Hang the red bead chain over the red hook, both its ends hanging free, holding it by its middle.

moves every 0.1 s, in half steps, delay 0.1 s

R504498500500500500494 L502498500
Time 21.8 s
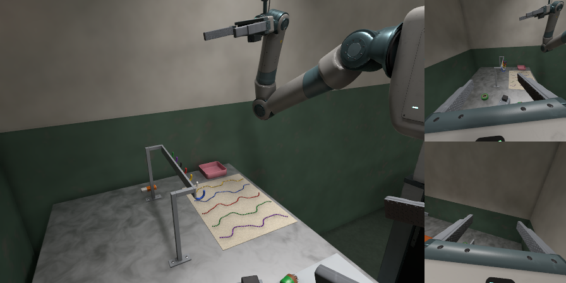C520 R504483443422517439439500579128e558552509 L534539295442523578580494560128e649562244

R500510502502500498500
R496532506504502494485
R485566513507502488500
R477598518511504483484
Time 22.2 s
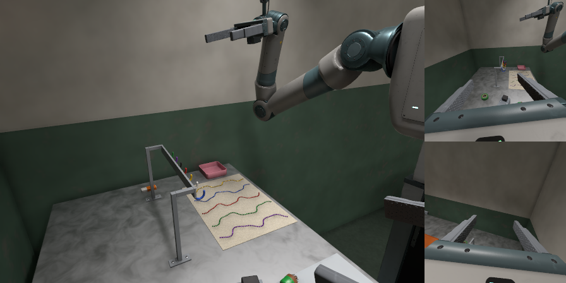C520 R504486444422519440439500579107e559553508 L534539295442523578580494560128e649562244

R472624522514504479500
R474638524516504477484
R478646523516506475500
R483648519518506475484
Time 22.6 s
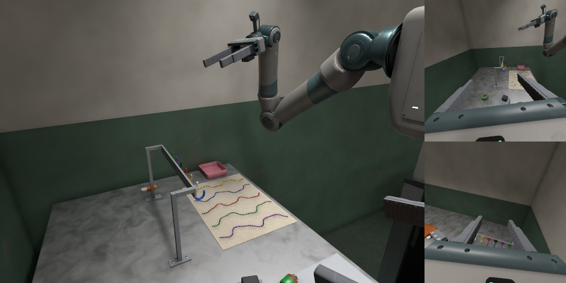C520 R499507447424533443441502580075e566564505 L534539295442523578580494560128e649562244

R487650515518506473500
R491650511518506473485
R497650508518506473500
R502650504518506473492
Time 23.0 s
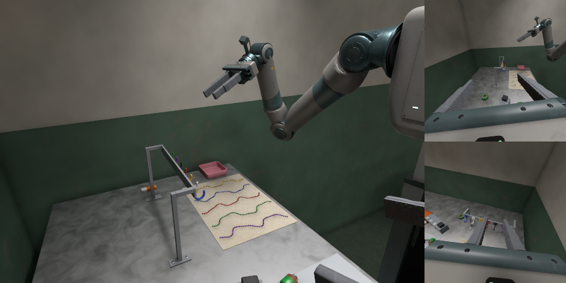C520 R496532450429549450443502582044e577574501 L534539295442523578580494560128e649562244

R508650501518506473500
R512650497518506473494
R519648491518504475500
R525648488518504475500
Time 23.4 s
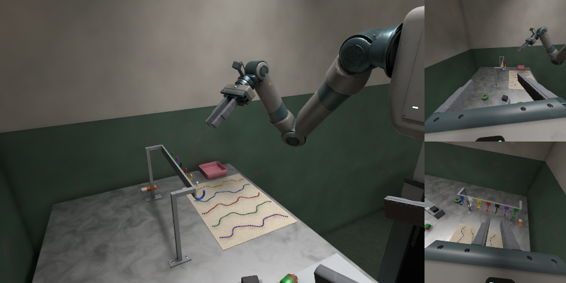C520 R496558450436564458447502584030e588580498 L534539295442523578580494560128e649562244

R529646484516504475500
R533644482516506475500 L504498500
R540642479516506475500e544528469
R544640475518506475500e543528465
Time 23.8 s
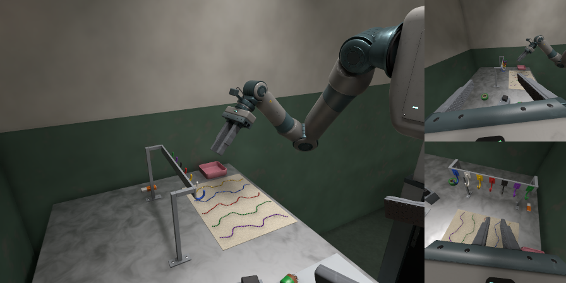C520 R501583447445576466449502586030e598585494 L534539295442523578580494560128e649562244

R546636471516504475500e539528463
R548632469516504477500
R544616473514504479500
R538592477511504485500
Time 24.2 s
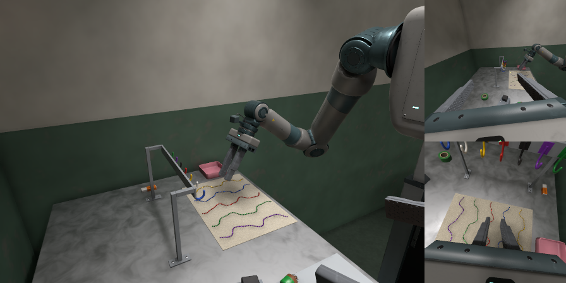C520 R509608442457587476452500588030e607590487 L534539295442523578580494560128e649562244

R527558486507502488500
R515530493
R506510498
hold
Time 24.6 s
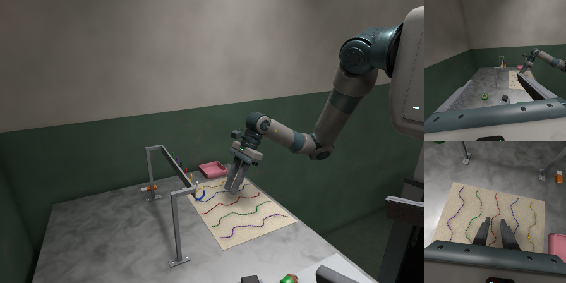C520 R512616440461590479453500588030e609592485 L534539295442523578580494560128e649562244

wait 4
R502496502
hold
hold
hold
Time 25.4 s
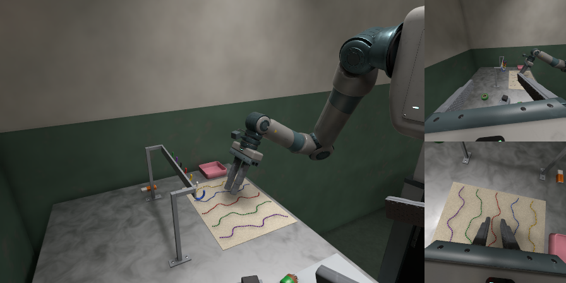C520 R512616440461590479453500588030e609592485 L534539295442523578580494560128e649562244

R504510496
R505524492500502500500
R507534488
R505538488
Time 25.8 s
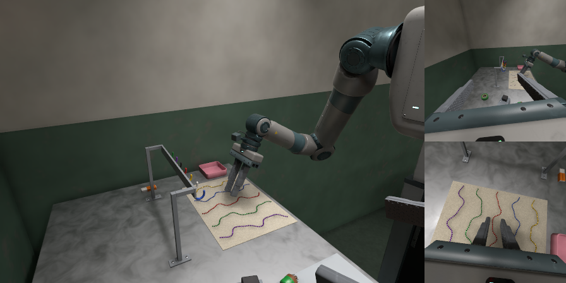C520 R512618439461590479453500588030e610592484 L534539295442523578580494560128e649562244

R505538492502502502500
R504540498
R502536500
R502530500
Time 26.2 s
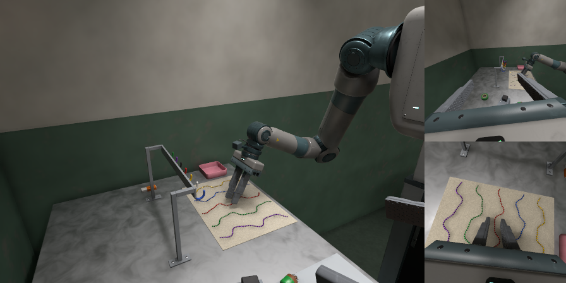C520 R513625438460590480454499589030e613593482 L534539295442523578580494560128e649562244

R502520500
Re505504492
hold
R502506502500500498470
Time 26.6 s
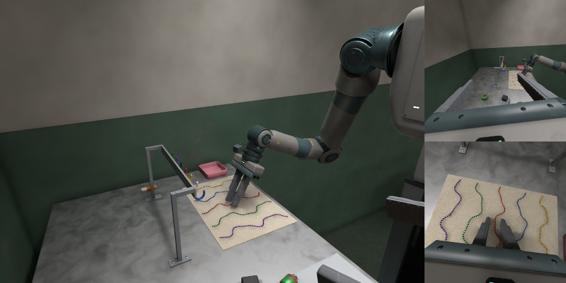C520 R513627438460589480454499589030e615593481 L535539295442523578580494560128e649562244

hold
hold
hold
hold
hold
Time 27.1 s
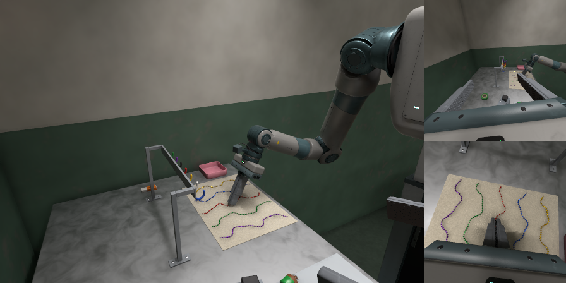C520 R513627437461590480454500589003e615594481 L534539295442523578580494560128e649562244

R500494502504494502500
R500480502508486505500
R500456500512476507500
R500432498515468509500
R502418498517462511500
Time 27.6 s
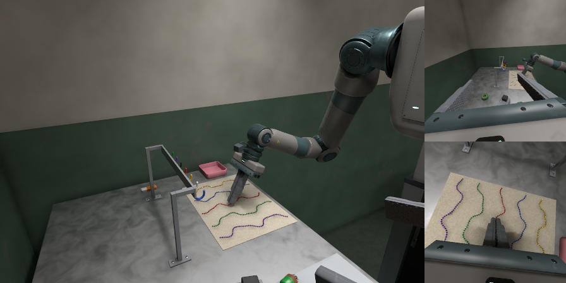C520 R513625438460590480448496586002e613592484 L534539295442523578580494560128e649562244

R502410496519458511500e442462558
R500406496519458511500e434458555
R496404494519456511500e424454555
R494404494519458511500e418450552
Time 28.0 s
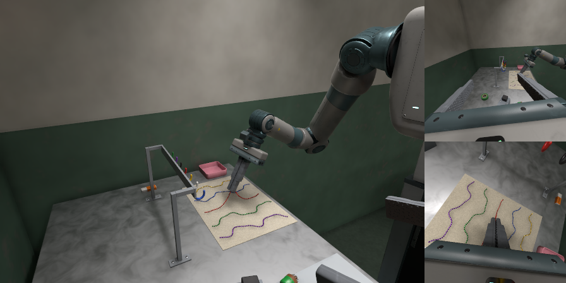C520 R513609437458589481429481568002e602584496 L534539295442523578580494560128e649562244

R492406493519456509500e414446550
R488410493519458511500e412440546
R481416491519458511500e404420555
R473424488521458512500e399404563
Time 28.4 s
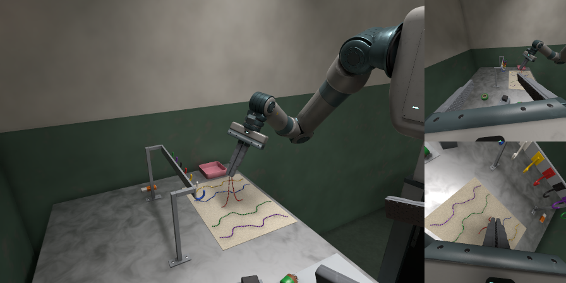C520 R511593436457588481417470546002e587574504 L534539295442523578580494560128e649562244

R467430486521456512500e400404551
R459440483519456511500e409416534
R453450481519456511500e418430518
R447462478519458511500
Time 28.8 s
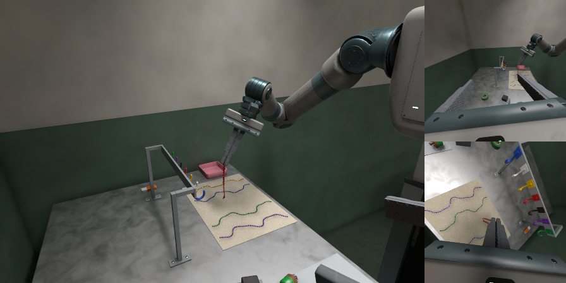C520 R506583433456588481411461523002e575562511 L534539295442523578580494560128e649562244

R445470478519458511500
R447480478519458511500
R451486480519458513500
R461492485519458513500
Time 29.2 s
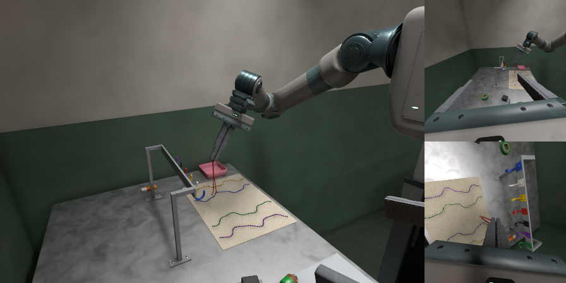C520 R497578430456588480411454496003e563552512 L534539295442523578580494560128e649562244

R471496488517460511500
R480498493515466509500
R488498495512474507500
R494498498506484504500
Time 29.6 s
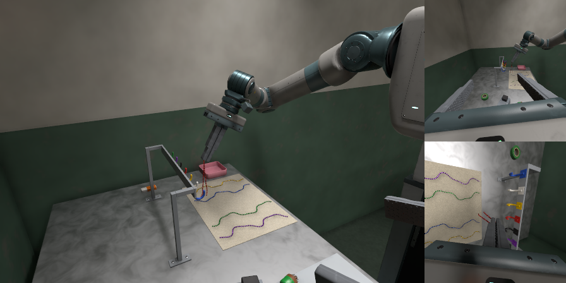C520 R490578427455587480418451471003e558546513 L534539295442523578580494560128e649562244

hold
hold
hold
hold
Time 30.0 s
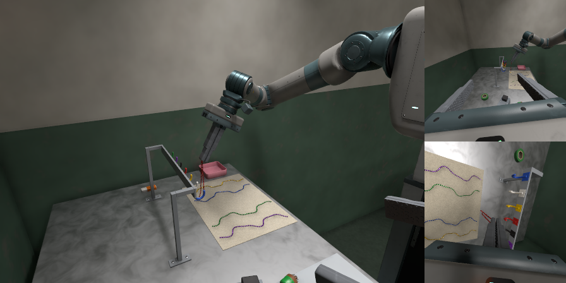C520 R489578427455587479421450464003e557544514 L534539295442523578580494560128e649562244

hold
hold
R504498498
hold
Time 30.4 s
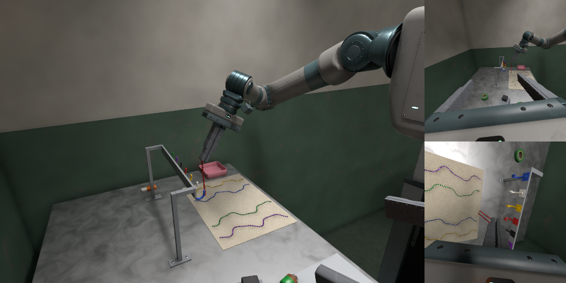C520 R489578427455587479421450464003e558544514 L534539295442523578580494560128e649562244

hold
hold
R500498500
R484498493
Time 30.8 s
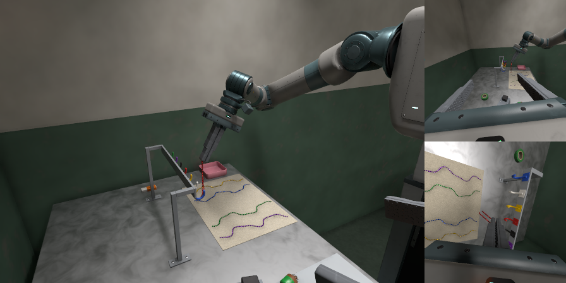C520 R490578427455587479421450464003e557544514 L534539295442523578580494560128e649562244

R467500484502500502500
R452502474
R444504472
R446504472
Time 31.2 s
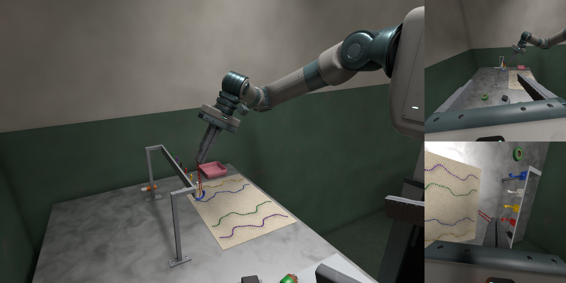C520 R485578425454587479421450464003e554545510 L534539295442523578580494560128e649562244

R452502474e467526454
R464500475
R476504476
R487514481
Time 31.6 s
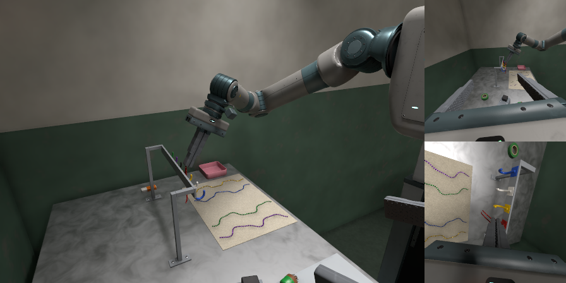C520 R476579420454587479421450463003e547550502 L534539295442523578580494560128e649562244

R495524486
R499530492
R500528498
R502522500
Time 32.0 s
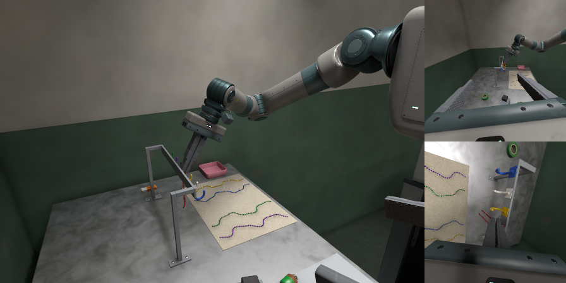C520 R474583418454586479422450463003e547552500 L534539295442523578580494560128e649562244

R504514500
hold
hold
hold
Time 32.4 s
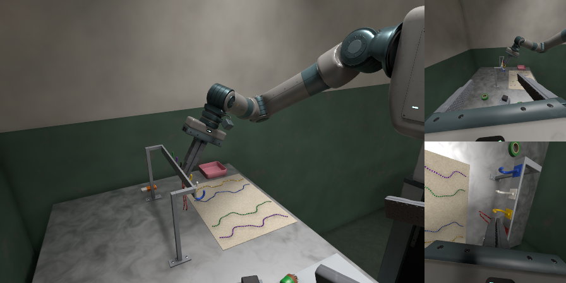C520 R474586417454586479422450463002e548553500 L534539295442523578580494560128e649562244

R502498500
hold
hold
hold
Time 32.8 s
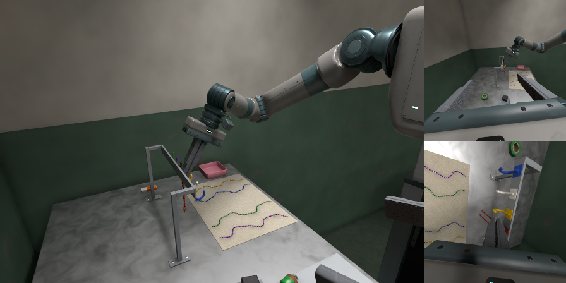C520 R474586417454586479422450463002e548553500 L534539295442523578580494560128e649562244

hold
hold
hold
hold
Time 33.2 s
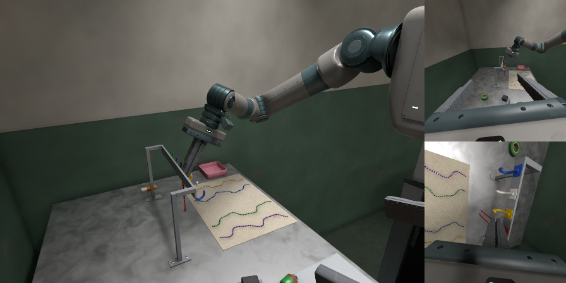C520 R474586417454586479422450463002e548553500 L534539295442523578580494560128e649562244

hold
hold
hold
hold
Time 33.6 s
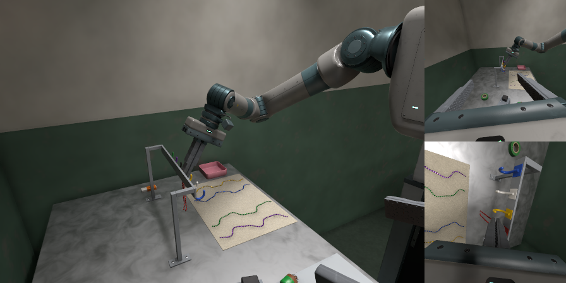C520 R474586417454586479422450463002e548553500 L534539295442523578580494560128e649562244

hold
hold
hold
hold
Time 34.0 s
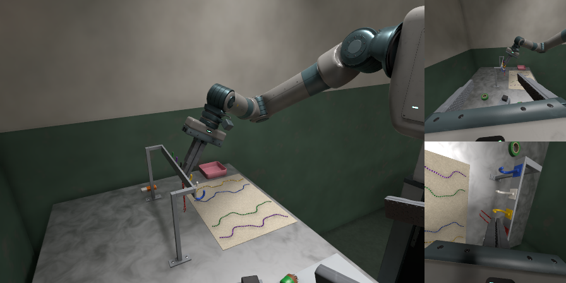C520 R474586417454586479422450463002e548553500 L534539295442523578580494560128e649562244

hold
hold
R502498500500500500512
hold
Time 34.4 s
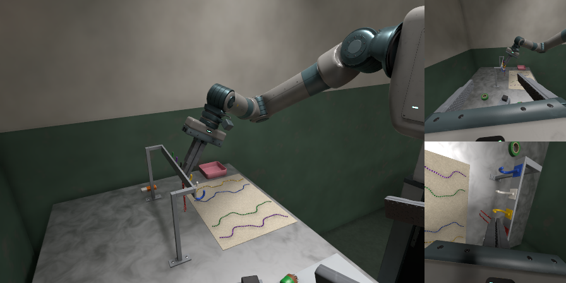C520 R474586417454586479422450463002e548553500 L534539295442523578580494560128e649562244

hold
hold
R506492500
R516482499500502498500
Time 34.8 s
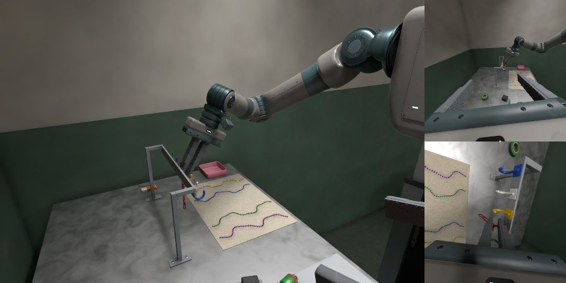C520 R474586417454586479422450463014e548553500 L534539295442523578580494560128e649562244

R530466502
R546448507
R563434517500500500521e506470529
R578430528e515460543
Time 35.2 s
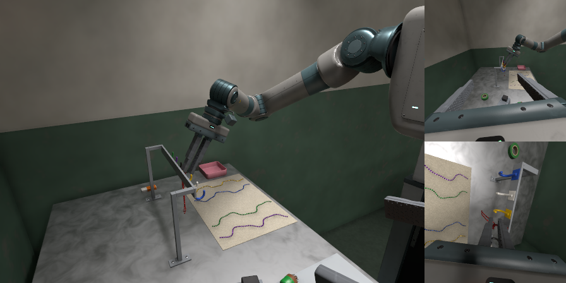C520 R478582418455587480421450464014e548551501 L534539295442523578580494560128e649562244

R590436537500500498534e524454552
R595448541e532450556
R591462541502500494510e532456550
R578478534
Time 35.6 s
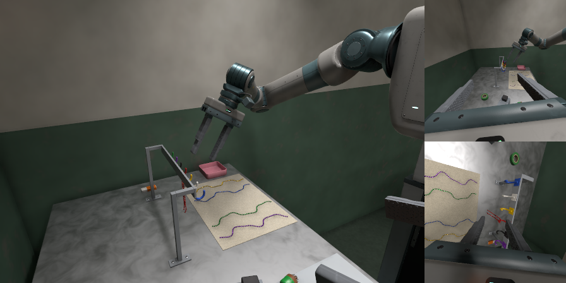C520 R491571423454587480421450464060e552544510 L534539295442523578580494560128e649562244

R556488526502500494500
R533494514
hold
hold
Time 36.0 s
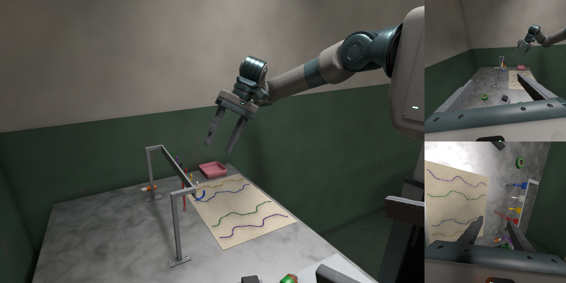C520 R502568428457588480420452464070e557540516 L534539295442523578580494560128e649562244

hold
hold
hold
hold
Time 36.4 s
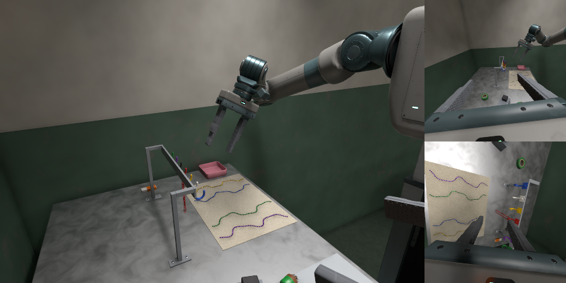C520 R502568428457588481420453464070e557539516 L534539295442523578580494560128e649562244

hold
hold
hold
hold
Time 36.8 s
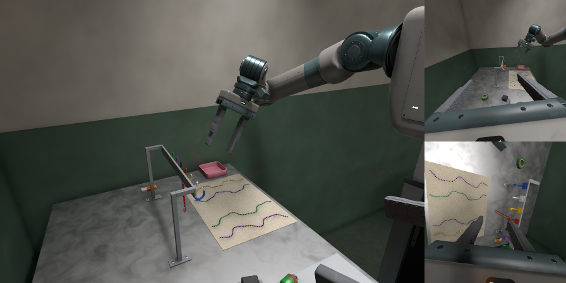C520 R502568428457588481420453464070e557539516 L534539295442523578580494560128e649562244

hold
hold
hold
hold
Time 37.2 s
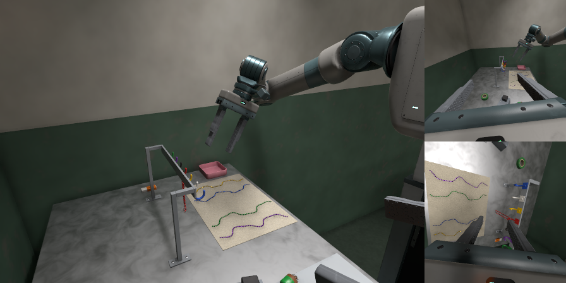C520 R502568428457588481420453464070e557539516 L534539295442523578580494560128e649562244

hold
hold
hold
hold
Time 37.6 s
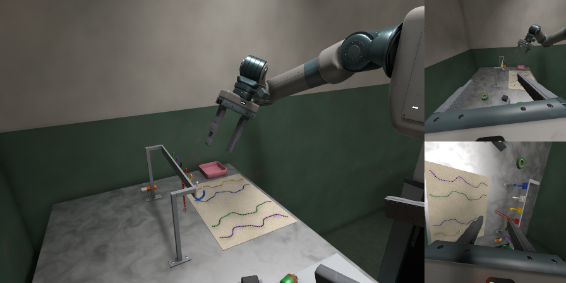C520 R502568428457588481420453464070e557539516 L534539295442523578580494560128e649562244

done
